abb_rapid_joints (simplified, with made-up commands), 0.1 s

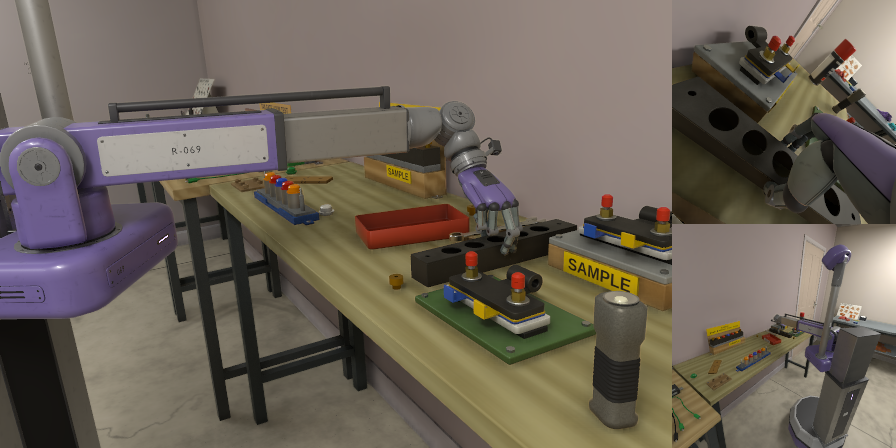R joints -24 88 199 -37 -83 84, 742 194 39, -1 0 -100, 54 -84 0, 47, tips 15 15 122, 23 77 123, 6 77 123, -8 31 76, -17 32 67. Torso joints 668. Base. Camera 631 -792 387, -17 94 -29, 98 15 -8
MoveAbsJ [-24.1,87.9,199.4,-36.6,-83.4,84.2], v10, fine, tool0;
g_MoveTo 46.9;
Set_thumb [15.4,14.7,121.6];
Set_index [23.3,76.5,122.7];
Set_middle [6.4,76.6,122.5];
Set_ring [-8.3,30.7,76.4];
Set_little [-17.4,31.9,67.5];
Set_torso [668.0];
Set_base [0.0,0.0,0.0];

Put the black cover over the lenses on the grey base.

MoveAbsJ [-24.2,89.4,199.0,-36.5,-84.6,83.4], v60, fine, tool0;
g_MoveTo 31.2;
Set_thumb [18.3,49.4,110.8];
Set_index [21.4,56.1,119.4];
Set_middle [5.3,56.2,116.1];
Set_ring [-8.3,29.7,72.5];
Set_little [-16.4,30.9,63.6];
Set_base [0.1,0.0,0.0];
